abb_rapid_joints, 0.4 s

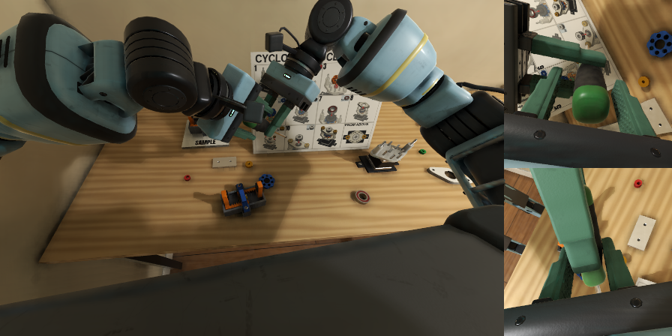R joints 108 35 -64 92 118 -90 120, 485 -86 205, -32 57 -75, 87 49 0, 31. L joints 120 24 -79 115 72 -62 125, 478 -71 223, 34 -61 -72, -36 62 -70, 56. Torso joints 376. Base. Camera 196 -11 466, 56 -9 -82, -16 -99 0
T_ROB_R: MoveAbsJ [108.2,35.1,-64.3,92.0,118.2,-89.8,120.4], vmax, fine, tool0;
T_ROB_R: g_MoveTo 31.1;
T_ROB_L: MoveAbsJ [120.3,23.8,-79.2,114.7,72.0,-61.9,125.5], vmax, fine, tool0;
T_ROB_L: g_MoveTo 55.9;
Set_torso [375.9];
Set_base [0.0,0.0,0.0];

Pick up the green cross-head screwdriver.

T_ROB_R: g_MoveTo 0.0;
T_ROB_L: MoveAbsJ [120.3,23.8,-79.2,114.7,72.1,-61.9,125.5], vmax, fine, tool0;
T_ROB_L: g_MoveTo 10.7;
Set_base [0.1,-0.1,0.0];
